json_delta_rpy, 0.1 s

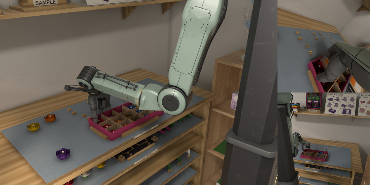R 562 10 925, 0 -1 -100, 48 -88 1, 44, tips 17 10 149, 21 95 150, 8 53 80, -13 50 72. Base. Camera -256 697 1506, 59 -70 -41, -77 -64 0

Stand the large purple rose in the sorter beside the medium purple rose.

{"arm": {"position": {"x": -0.4, "y": 0.6, "z": 0.5}, "grip": 0.41, "thumb": {"thumb_x": 1.9, "thumb_y": 1.5, "thumb_z": 0.0}, "index": {"index_x": -1.2, "index_y": -0.1, "index_z": 0.0}, "middle": {"middle_x": 0.0, "middle_y": 0.0, "middle_z": 4.5}, "ring": {"ring_x": 0.0, "ring_y": 0.0, "ring_z": 3.5}}}
